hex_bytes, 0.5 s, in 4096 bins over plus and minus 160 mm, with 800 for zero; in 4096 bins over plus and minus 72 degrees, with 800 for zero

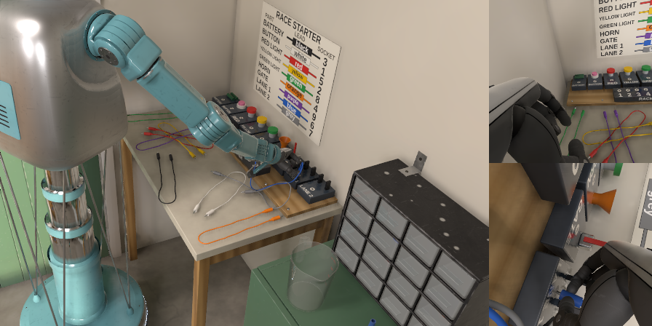R 284 937 1301, 81 56 -19, 23 0 97, 1, tips 18 35 106, 19 56 108, 6 45 62. L -380 696 1531, 42 86 -28, -57 1 -82, 12, tips 17 -28 107, 17 -66 108, 6 -44 74. Base. Camera 994, 5 58 82, 100 -9 0

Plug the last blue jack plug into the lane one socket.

800800800800800800F197EF7808267EA88F842800800800800800800800800800DEF800800800800800800800800800800800800
